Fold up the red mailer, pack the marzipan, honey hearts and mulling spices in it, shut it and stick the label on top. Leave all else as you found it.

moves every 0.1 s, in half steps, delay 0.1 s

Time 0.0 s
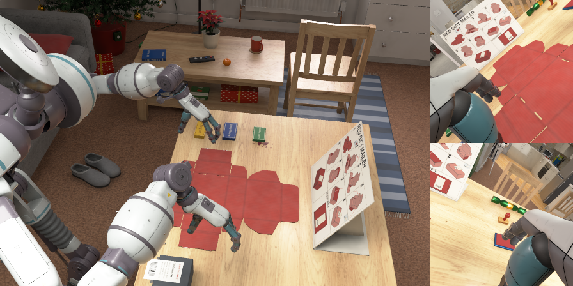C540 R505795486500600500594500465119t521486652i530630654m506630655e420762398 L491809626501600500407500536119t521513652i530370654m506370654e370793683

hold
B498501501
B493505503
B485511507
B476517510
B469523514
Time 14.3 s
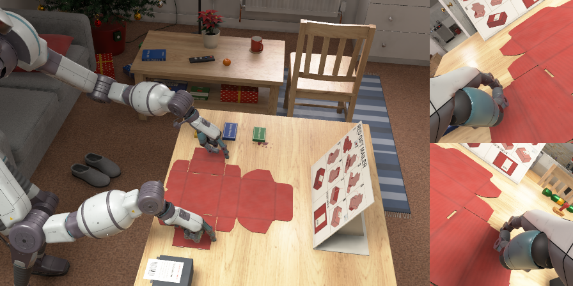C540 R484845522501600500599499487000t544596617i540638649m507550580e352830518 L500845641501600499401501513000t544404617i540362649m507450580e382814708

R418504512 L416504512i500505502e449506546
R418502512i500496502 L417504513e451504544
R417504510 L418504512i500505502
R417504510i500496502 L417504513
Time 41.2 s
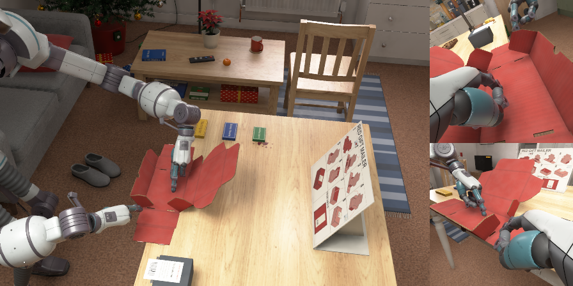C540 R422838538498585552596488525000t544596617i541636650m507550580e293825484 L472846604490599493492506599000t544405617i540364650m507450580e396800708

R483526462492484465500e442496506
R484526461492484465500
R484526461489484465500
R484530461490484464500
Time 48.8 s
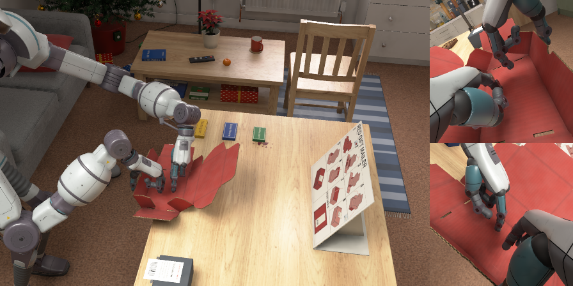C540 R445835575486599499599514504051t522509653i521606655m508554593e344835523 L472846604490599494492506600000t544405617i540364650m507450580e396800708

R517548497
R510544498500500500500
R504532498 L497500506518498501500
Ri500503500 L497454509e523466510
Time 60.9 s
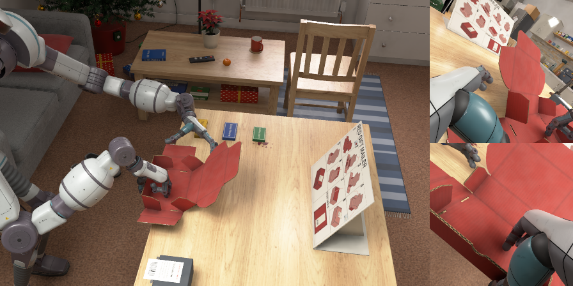C540 R450841575491600500600509504039t522520653i521604654m508554591e341836522 L481837632464534413408500539119t523544634i530340630m506343633e369812723

L497516465496498502500t500491507i500510510m500508509
L494522442494498503500t499492506
L492520432496498502500m500502501
L490514431499498501500t499498501
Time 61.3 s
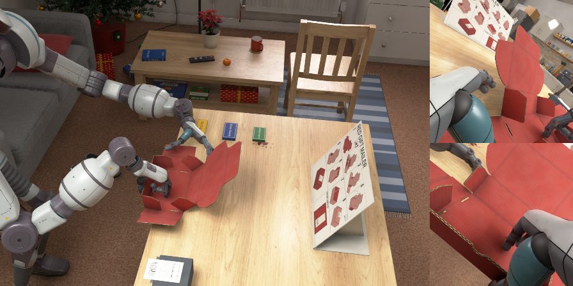C540 R450841575491600500600509504039t522520653i521604654m508554591e341836522 L480839625464532412407500538119t522536639i530350640m506349641e369815720

L490508431499498501500t500499500
L487502444e497508489
L476500470
L466498496
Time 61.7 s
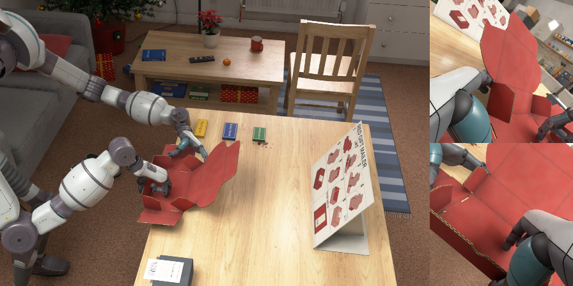C540 R450841575491600500600509504039t522520653i521604654m508554591e341836522 L477840612465531412407500537119t522535639i530350640m506350641e369818715

L462496506
L463492507
L463492504i500501500
L469494498500494500500
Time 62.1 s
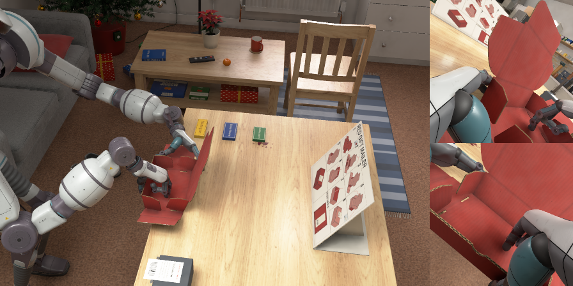C540 R450841575491600500600509504039t522520653i521604654m508554591e341836522 L469839613465531412407500537119t522535639i530349640m506350641e363818720

L474498487500480500500
L482500475500468500500
L485502469501464501500e465490535
L490500472499470501500i500502501e483486530
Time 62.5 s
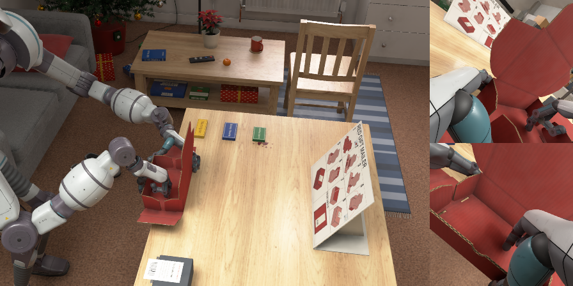C540 R450841575491600500600509504039t522520653i521604654m508554591e341836522 L465838610479531407403500522119t522535639i530349639m506350641e355818725

L495500482497482500500i500503502
Rt500488500i501504500 Li501502501m500501500
Rt500493500i501499500m500500502 Lt501496503i501504502m500502501
Rt500491500i501503501 Lt502495503
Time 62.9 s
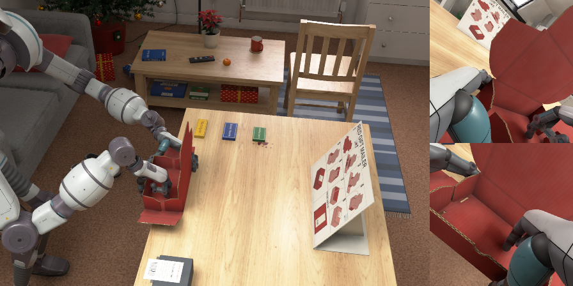C540 R450841575491600500600509504043t521515653i520604654m508554591e341836522 L464837608489530405401500512119t520537638i529349639m506350641e353816730

Rt500494500i502505501 L503504494501500499500i501503502
Ri502506501 L505502494
Ri502507501 L507502495
Ri502508501 L511500497
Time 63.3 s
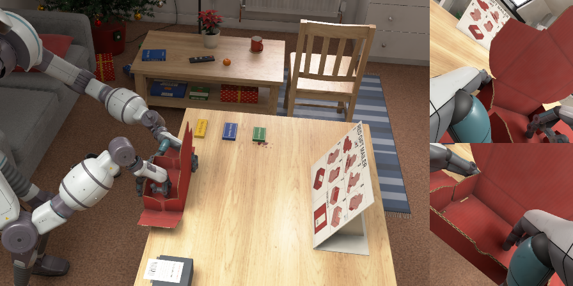C540 R450841575491600500599509504051t521508653i521605654m508554593e341836522 L465837608488531405401500512119t521535639i529349639m506352642e353816730

Ri502508501 L513500498
Ri502509501 L516500501
L516500501
Ri502509500 Li500501500
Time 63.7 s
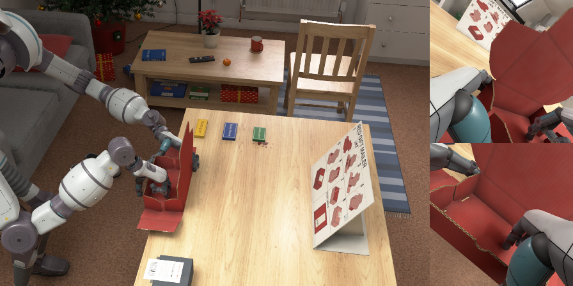C540 R449841575491600500600509504052t521507653i521606655m508554593e341836522 L466837609489531405401501512119t520534639i530350640m506352642e353816729

L510502498t503497502
hold
Ri502508499
Ri502508499 Li499501501
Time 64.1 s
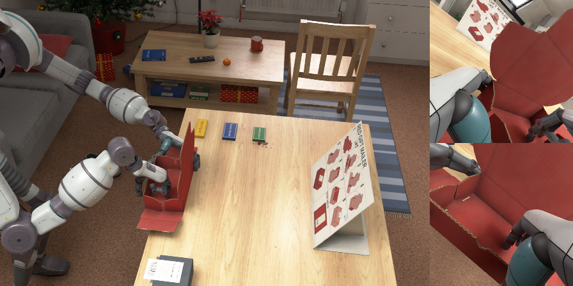C540 R449841575491600500600509504053t521507653i521607655m508554593e341836522 L467837609489531405401501512119t521532641i529351639m506352642e354816729

L506504500t502499501i500502502m500502501
Ri502509499 Lt501498501i500503502
Li500503502
Li500503502m500501501
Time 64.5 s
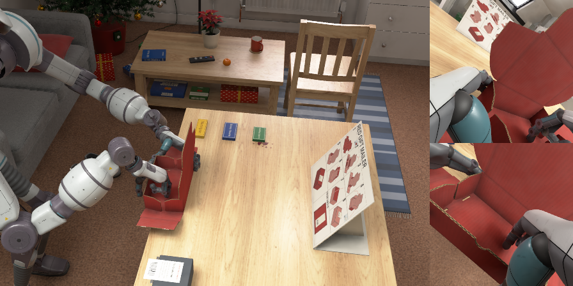C540 R449841575491600500600509504053t521507653i521608654m508554593e341836522 L467837609489531405401501512119t522532641i529351640m506353643e354816729

Lt500498501
Lt500498501m500501501
Ri502509500 Lt500497501i500503502
Ri502509501 Lm500501501
Li500504502m500501501
Lt500498501i500505503m500502501
Lm500502501
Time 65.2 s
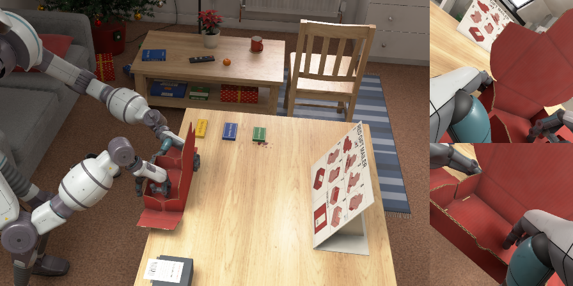C540 R449841575491600500600509503053t521507653i521608655m508554593e341836522 L467837609489531405401501511119t522529642i529352641m506355644e354816729

hold
Ri502510499
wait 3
Ri502510499
hold
hold
Lm500502501
Li500503502
Ri502510500
Lt498500501i502504503m500503503
Lt493495503i503504503
Lt493495503i504504503m500504503
Ri502511499 Li505504503m500504503
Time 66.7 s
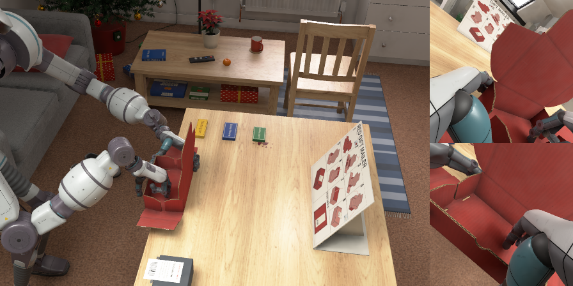C540 R449841575491600500600509503053t521507653i521608655m508554593e341836522 L467837609490531405401501511119t519529643i530352642m506356647e354816729

Lm499504503
Lm499504503
Li502504503m498504503
hold
hold
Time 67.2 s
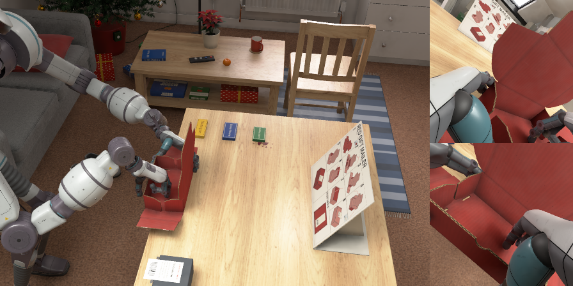C540 R449841575491600500600509503053t521507653i521608654m508554593e341836522 L467837609490531405401500511119t515526645i533351643m505357650e354816729

hold
Lt502499501i499507504m501507502
Lt506498501i496512505m501501498
Lt507497502i496514506
Lt508496502i497514506m501502497
Ri502512500 Lt504498501i499509504m501505501
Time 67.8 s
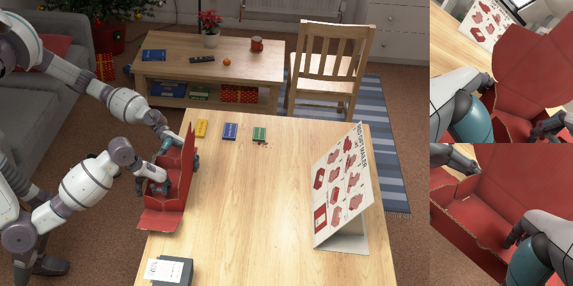C540 R449841575491600500600509503053t521507653i521608654m508554593e341836522 L468837609490531405401501511119t518527645i530354644m506358649e354816729

Lt502495501m500506502
Lt499491503i501510504m500507503
Lt499488504i501512505m500508503
hold
